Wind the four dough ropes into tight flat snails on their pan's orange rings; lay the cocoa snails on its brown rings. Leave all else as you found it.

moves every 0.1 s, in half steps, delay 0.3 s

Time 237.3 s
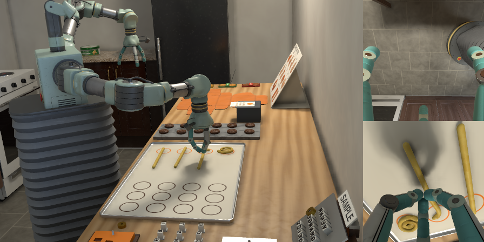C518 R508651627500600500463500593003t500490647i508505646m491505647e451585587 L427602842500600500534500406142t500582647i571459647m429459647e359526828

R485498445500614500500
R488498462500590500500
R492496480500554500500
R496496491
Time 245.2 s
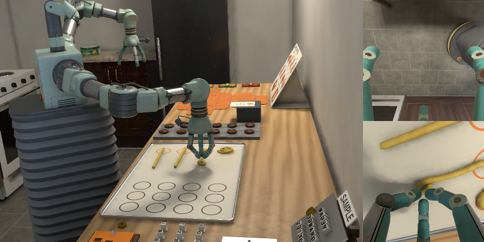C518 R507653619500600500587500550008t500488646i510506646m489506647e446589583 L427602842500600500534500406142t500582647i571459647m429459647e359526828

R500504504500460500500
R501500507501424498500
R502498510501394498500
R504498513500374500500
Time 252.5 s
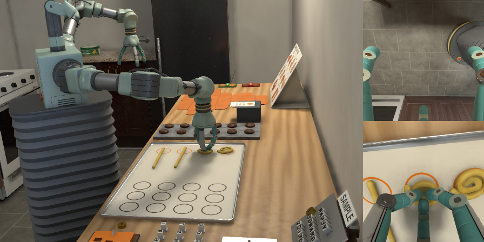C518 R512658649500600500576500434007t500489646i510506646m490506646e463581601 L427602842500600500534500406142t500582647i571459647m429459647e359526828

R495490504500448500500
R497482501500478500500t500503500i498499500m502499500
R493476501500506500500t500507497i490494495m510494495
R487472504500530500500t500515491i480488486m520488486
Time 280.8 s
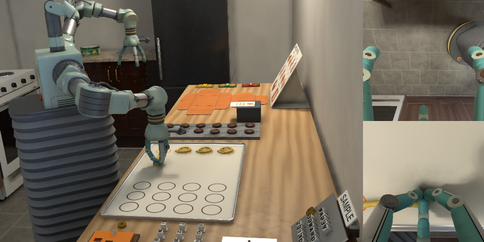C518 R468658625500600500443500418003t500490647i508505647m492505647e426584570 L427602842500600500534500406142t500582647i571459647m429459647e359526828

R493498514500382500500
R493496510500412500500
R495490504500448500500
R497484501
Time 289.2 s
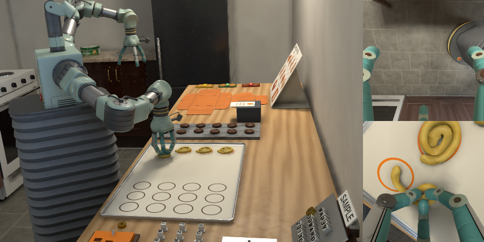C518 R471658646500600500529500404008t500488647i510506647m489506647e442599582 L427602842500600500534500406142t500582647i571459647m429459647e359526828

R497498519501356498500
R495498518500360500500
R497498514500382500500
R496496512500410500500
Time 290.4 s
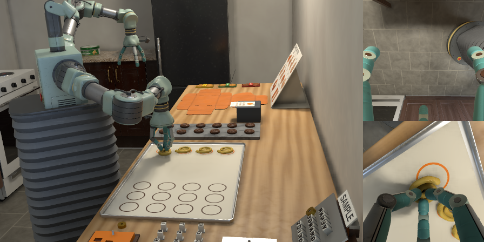C518 R471655652500600500596500528008t500488647i510506647m489506647e448595585 L427602842500600500534500406142t500582647i571459647m429459647e359526828

R490492497500652500500
R490494497500652500500
R493496496500652500500
R493498496500648500500
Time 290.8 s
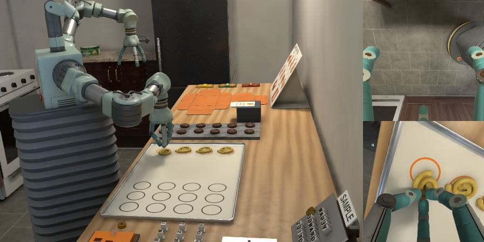C518 R471652652500600500592500461008t500488647i510506647m489506647e448597585 L427602842500600500534500406142t500582647i571459647m429459647e359526828

R495498497500628500500
R494498499500600500500
R496498500500562500500
R496498498500532500500
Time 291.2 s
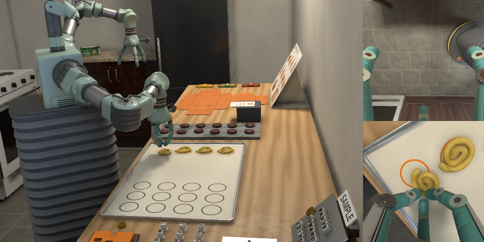C518 R470651651500600500530500405008t500488647i510506647m489506647e447601585 L427602842500600500534500406142t500582647i571459647m429459647e359526828

hold
R498498499
hold
hold
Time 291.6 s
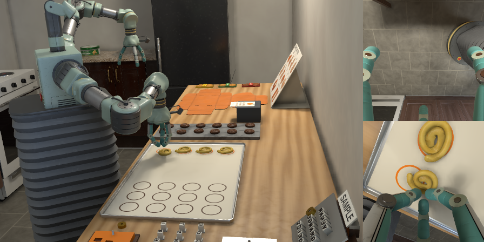C518 R469651651500600500485500401008t500488647i510506647m489506647e446603586 L427602842500600500534500406142t500582647i571459647m429459647e359526828

R502508501
R506518501
R510528503
R512530504
R510526503
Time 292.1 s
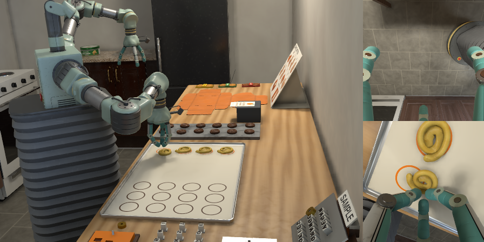C518 R469651651500600500484500401008t500488647i510506647m489506647e446603586 L427602842500600500534500406142t500582647i571459647m429459647e359526828

R504518502500496500500
R501510503500480500500
R496504507500456500500
R494500512501418498500
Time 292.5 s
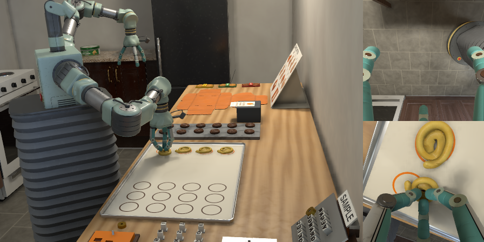C518 R471656652500600500484500401008t500488647i510506647m489506647e446605587 L427602842500600500534500406142t500582647i571459647m429459647e359526828

R494498517501384498500
R493498519501360498500e517488511
R493498519500350500500t500501500e520488514
R493498519500346500500
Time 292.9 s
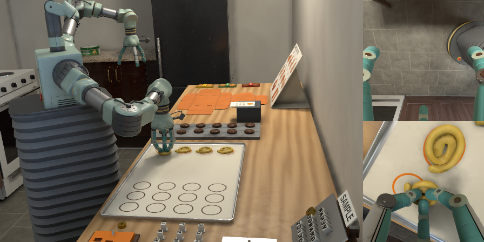C518 R471658653500600500504500400008t500488647i510506647m489506647e447605587 L426602842500600500534500406142t500582647i571459647m429459647e359526828

R493498519500346500500
R494498517500348500500
R495498515500352500500t500499500
R494496512500376500500
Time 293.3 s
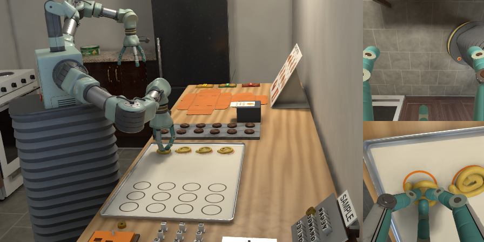C518 R470658656500600500576500435008t500488647i510506647m489506647e450603589 L427602842500600500534500406142t500582647i571459647m429459647e359526828

R495496509500406500500
R497490505500444500500
R497478501500476500500t500496500i504502500m497502500
R498442499500506500500t500488500i511506500m490506500
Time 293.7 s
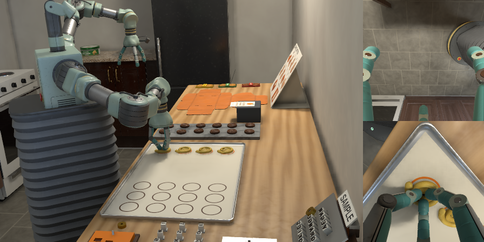C518 R470658659500600500599500512008t500488647i510506647m489506647e453599591 L427602842500600500534500406142t500582647i571459647m429459647e359526828

R498408499500532500500t500480500i518510500m483510500
R498392499500566500500t500480500i518510500m482510500
R498400499500596500500
R496432498500618500500i507504500e509498509
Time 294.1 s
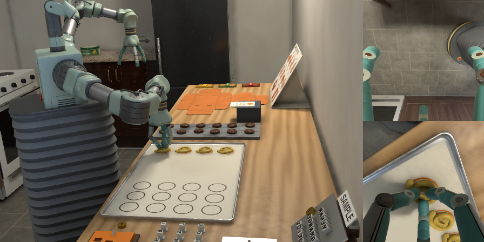C518 R469655660500600500594500534016t500483647i513508646m486508646e454597591 L427602842500600500534500406142t500582647i571459647m429459647e359526828

R498464499500622500500
R498488499500608500500
R498498499500586500500
R498498499500554500500
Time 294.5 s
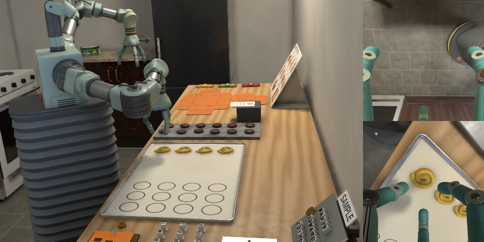C518 R469639660500600500599500489055t500464647i530517647m469518647e455592592 L426602842500600500534500406142t500582647i571459647m429459647e359526828

hold
R498498499
hold
hold
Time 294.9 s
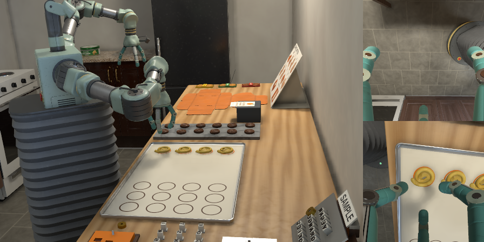C518 R469638660500600500580500440057t500464647i532518647m468518647e455594593 L427603842500600500534500406142t500582647i571459647m429459647e359526828

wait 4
R498498499 B503499505
B510495519
B520490538
B528485553
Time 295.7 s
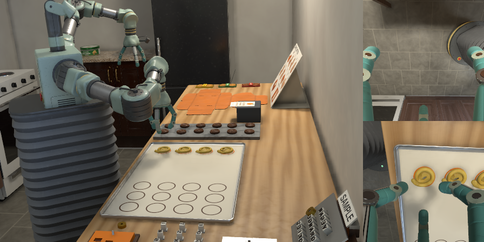C518 R469638660500600500578500437057t500464647i532518647m468518647e455595593 L427602842500600500534500406142t500582647i571459647m429459647e359526828

B532484558
B530485554
B522489541
B511494522
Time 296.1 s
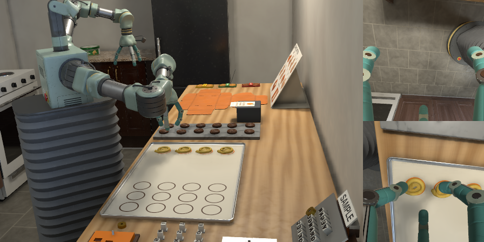C518 R479637669500600500583500444057t500464647i532518647m468518647e472595601 L420602847500600500542500409142t500582647i571459647m429459647e356526826

hold
hold
hold
hold
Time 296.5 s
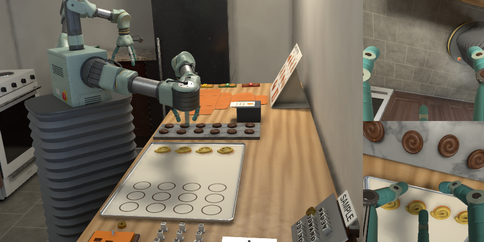C518 R495639682499600500589501455057t500464647i532518647m468518647e494595614 L416603852499600500553500415142t500582647i571459647m429459647e350526823

hold
hold
hold
hold
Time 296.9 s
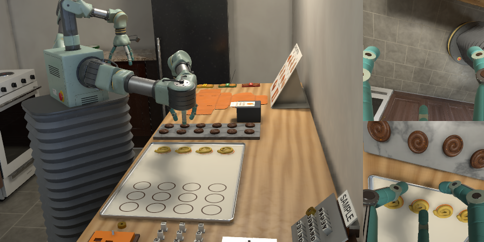C518 R492637682500600500589500454057t500464647i532518647m468518647e493595613 L412602852500600500553500415142t500582647i571459647m429459647e351526824

hold
hold
hold
hold
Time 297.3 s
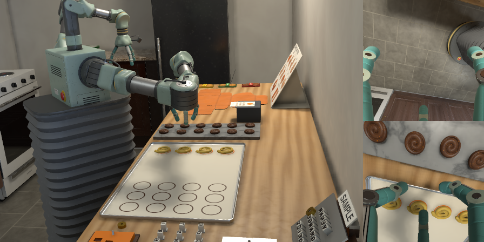C518 R494638682500600500589500454057t500464647i532518647m468518647e494595613 L414602852500600500553500415142t500582647i571459647m429459647e351526824

R512500499500524500500
R524502501500550500500
R555506503500590500500
R580512507500618500500
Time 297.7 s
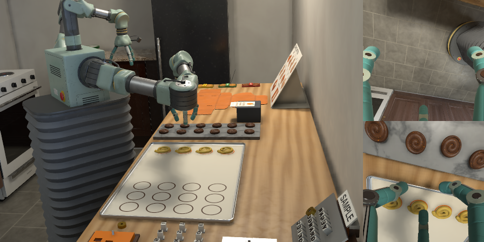C518 R493638682500600500589500454057t500464647i532518647m468518647e494595614 L414603852500600500553500415142t500582647i571459647m429459647e351526824

R604516508500638500500
R619518509500644500500e515512532
R625518510499646497500e518506539
R628518509499648497500e522500545
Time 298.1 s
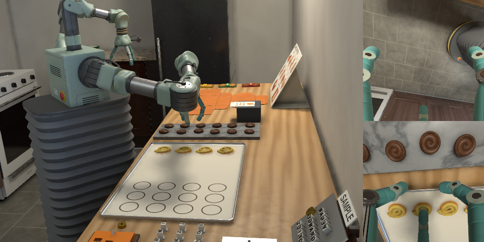C518 R501639683500600500564500423057t500464647i532518647m468518647e494596615 L414602852500600500553500415142t500582647i571459647m429459647e351526824

R627518511499648497500e525498553
R628518509499648497500e527494561
R627520511499648497500e528492568
R627518511499648497500e530488578
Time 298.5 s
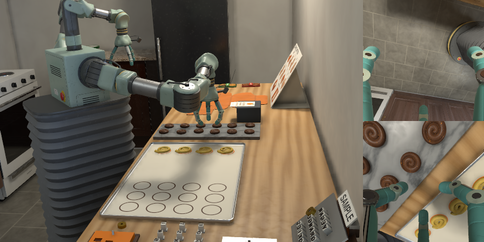C518 R521642685499600500486500401057t500464647i532518647m468518647e496598620 L414602852500600500553500415142t500582647i571459647m429459647e351526824

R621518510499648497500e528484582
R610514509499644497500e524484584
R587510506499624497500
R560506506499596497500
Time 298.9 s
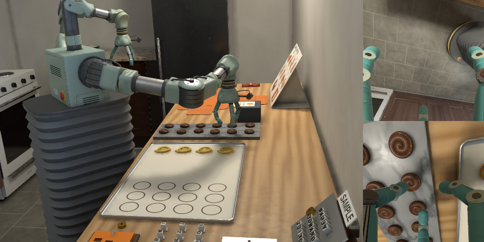C518 R542646686499600500417499445057t500464647i532518647m468518647e501597630 L414602852500600500553500415142t500582647i571459647m429459647e351526824

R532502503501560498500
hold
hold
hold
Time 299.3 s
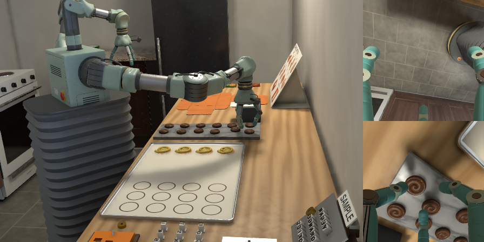C518 R558649688499600500401499515057t500464647i532518647m468518647e504595642 L414602852500600500553500415142t500582647i571459647m429459647e351526824

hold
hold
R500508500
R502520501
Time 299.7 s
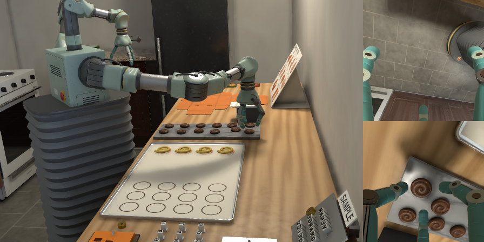C518 R560649688500600500404500528057t500464647i532518647m468518647e505595644 L414602852500600500553500415142t500582647i571459647m429459647e351526824

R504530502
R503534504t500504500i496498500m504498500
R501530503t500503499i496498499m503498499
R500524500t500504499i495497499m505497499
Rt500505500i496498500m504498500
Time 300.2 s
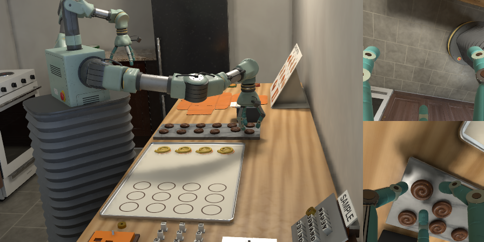C518 R561652688500600500404500528057t500464647i532518647m468518647e504597645 L414602852500600500553500415142t500582647i571459647m429459647e351526824

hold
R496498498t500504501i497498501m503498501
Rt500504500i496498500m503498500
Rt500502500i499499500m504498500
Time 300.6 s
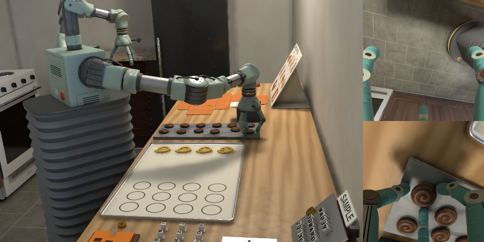C518 R561656688500600500404500527047t500468646i527515646m473516646e504599646 L414602852500600500553500415142t500582647i571459647m429459647e351526824

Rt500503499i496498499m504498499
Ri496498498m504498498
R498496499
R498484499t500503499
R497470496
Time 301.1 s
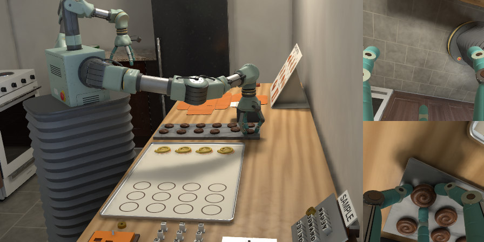C518 R561656688500600500404500527041t500472647i525514647m475514647e504599646 L414602852500600500553500415142t500582647i571459647m429459647e351526824

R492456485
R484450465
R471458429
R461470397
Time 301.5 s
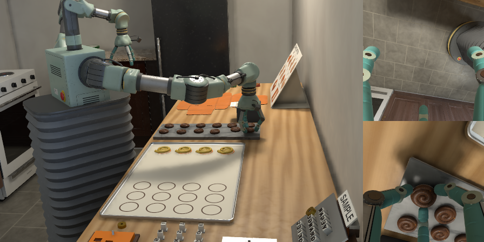C518 R561654688500600500404500528040t500472647i525514646m475514646e504598646 L414602852500600500553500415142t500582647i571459647m429459647e351526824

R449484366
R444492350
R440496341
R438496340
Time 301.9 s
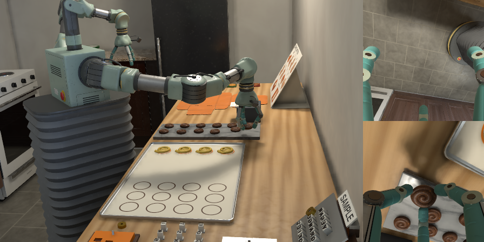C518 R557648677500600500404500527040t500472647i524514646m475514646e503595635 L414603852500600500553500415142t500582647i571459647m429459647e351526824

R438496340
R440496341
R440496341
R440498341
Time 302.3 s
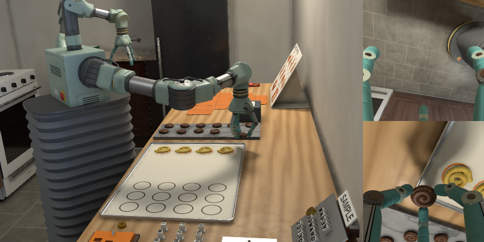C518 R547648651500600500404500528040t500472647i524514646m475514646e492593611 L414602852500600500553500415142t500582647i571459647m429459647e351526824

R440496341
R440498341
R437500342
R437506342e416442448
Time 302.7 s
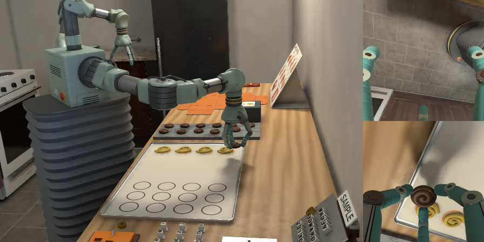C518 R538648625500600500404500527040t500472647i524514646m476514646e478587592 L414602852500600500553500415142t500582647i571459647m429459647e351526824

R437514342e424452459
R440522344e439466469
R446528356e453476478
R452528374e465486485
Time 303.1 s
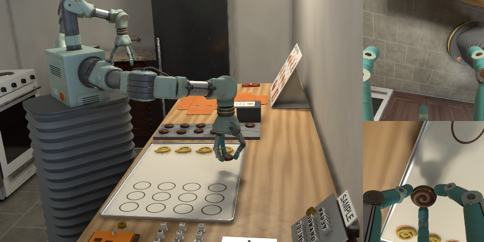C518 R528649599500600500404500527040t500472647i524514646m476514646e463576581 L414602852500600500553500415142t500582647i571459647m429459647e351526824

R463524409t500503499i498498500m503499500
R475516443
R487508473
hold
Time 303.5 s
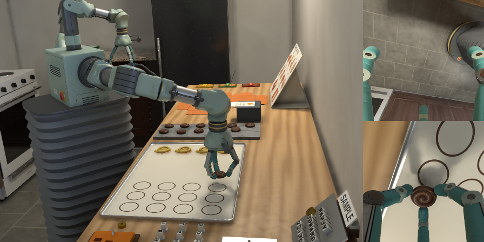C518 R519653575500600501404500527040t500472647i524514646m476514646e453571576 L414602851500600500553500415142t500582647i571459647m429459647e351526824

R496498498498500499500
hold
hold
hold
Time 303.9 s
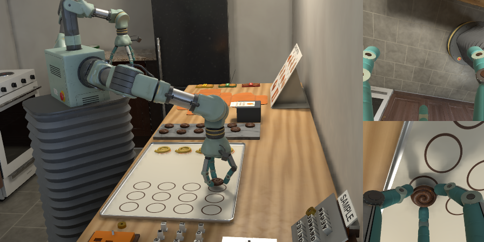C518 R517655570500600501404500527040t500473646i525514647m476514646e452571576 L414602852500600500553500415142t500582647i571459647m429459647e351526824

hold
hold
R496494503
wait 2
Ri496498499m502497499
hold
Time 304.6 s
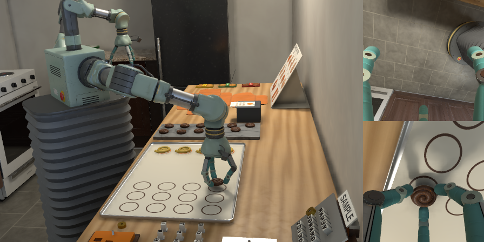C518 R517655570500600500404500527040t500473646i525514647m476514646e452571576 L414602852500600500553500415142t500582647i571459647m429459647e351526824

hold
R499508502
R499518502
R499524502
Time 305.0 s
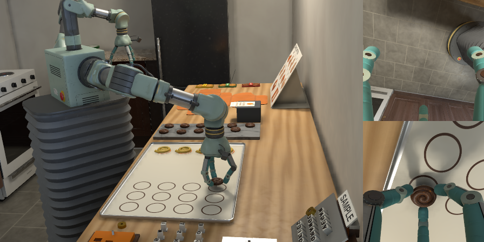C518 R517655570500600500404500527040t500473646i524514647m475514646e451571576 L414602852500600500553500415142t500582647i571459647m429459647e351526824

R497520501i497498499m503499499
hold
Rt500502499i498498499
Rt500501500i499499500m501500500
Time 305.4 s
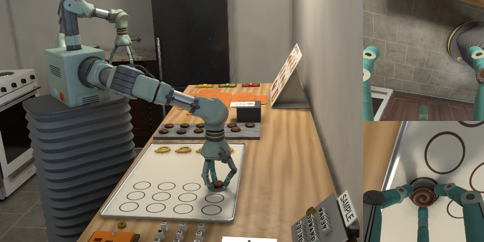C518 R517658571500600500404500527040t500473646i524514647m475513646e452572576 L414602852500600500553500415142t500582647i571459647m429459647e351526824

Rt500499500i501500500m499500500
Rt500498500i502501500m498501500
hold
Ri501501500
R497494501t500496500i503502500m496502500
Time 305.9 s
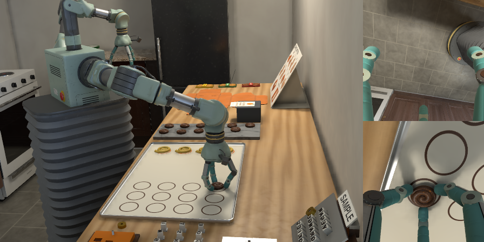C518 R517659571500600500404500527042t500471647i525514647m475514647e453572576 L414602852500600500553500415142t500582647i571459647m429459647e351526824

R497478501t500493500i505503500m495503500
R498458504t500494500i505503500m495503500
R502440514
R509434536
R522444572
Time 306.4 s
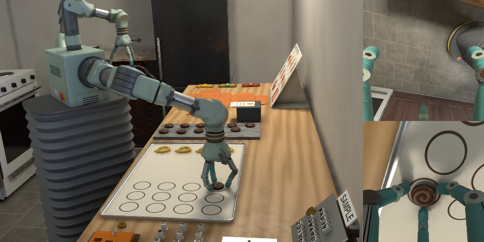C518 R517658571500600500404500527052t500466646i529517647m470516646e453572576 L414602851500600500553500415142t500582647i571459647m429459647e351526824

R534460605
R545478637
R550490653
R552496661
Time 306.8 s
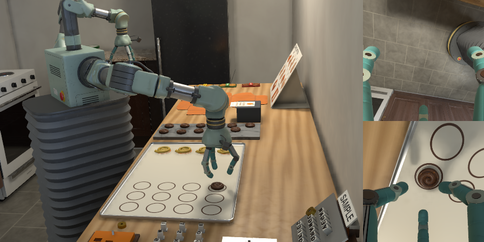C518 R520649577500600500404500528056t500464646i531518647m468518646e451569576 L414602851500600500553500415142t500582647i571459647m429459647e351526824

R551498663
R551496663
R551496663
R553496664e599572584
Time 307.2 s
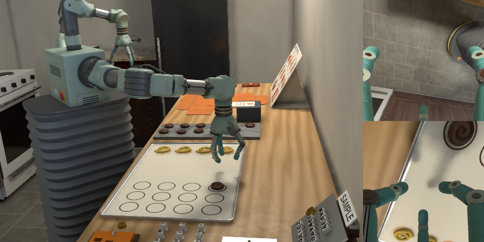C518 R528647602500600500404500527057t500464646i531518647m468518646e460574580 L414602852500600500553500415142t500582647i571459647m429459647e351526824

R553496664
R555496665
R553496664
R553496664
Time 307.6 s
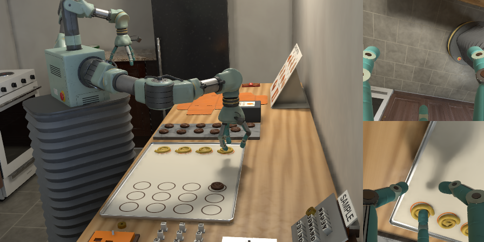C518 R537647629500600500404500528057t500464646i531518647m468518646e475586590 L414602852500600500553500415142t500582647i571459647m429459647e351526824

R551496663
R553496664
R551498663
R551500663
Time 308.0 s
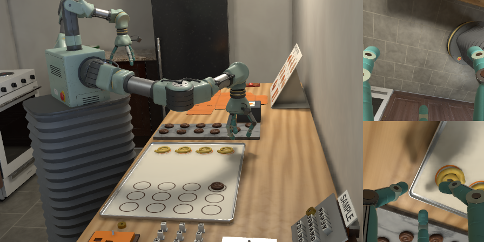C518 R547647656500600500404500528057t500464646i531518647m468518646e491594608 L414602852500600500553500415142t500582647i571459647m429459647e351526824

R551502663e545486676
R549502655
R546502643
R534502609
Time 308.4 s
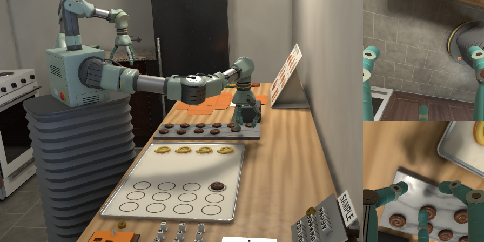C518 R556647683499600500404499528057t500464646i531518647m468518646e502595633 L414602852500600500553500415142t500582647i571459647m429459647e351526824

R522500576
R510498537
R503498515
R500498500
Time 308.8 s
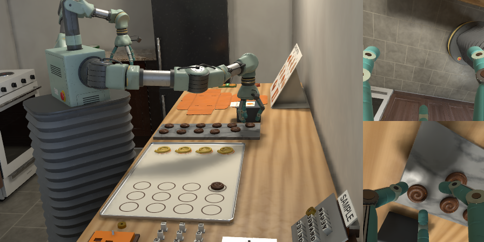C518 R563648706499600500404499527057t500464646i531518647m468518646e506592662 L414603852500600500553500415142t500582647i571459647m429459647e351526824

hold
hold
hold
hold
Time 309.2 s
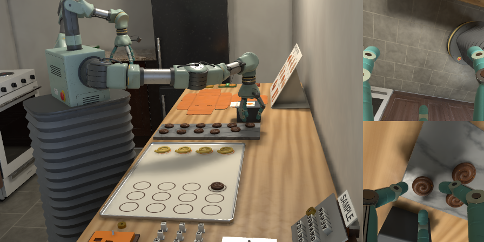C518 R565648709500600500404500527057t500464646i531518647m468518646e506591669 L414602852500600500553500415142t500582647i571459647m429459647e350526824

hold
R496498494
hold
hold
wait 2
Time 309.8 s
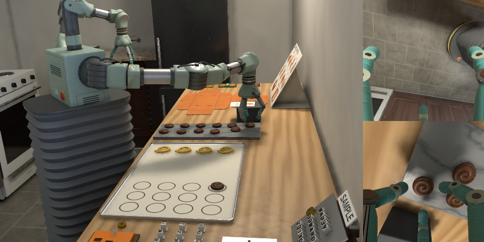C518 R565648709500600500404500527057t500464646i531518647m468518646e506591669 L414603852500600500553500415142t500582647i571459647m429459647e351526824

R496510498
R496522498
R496534500
R498536499t500504500i496498500m504499500
R498532499t500503499i496498499m504499499
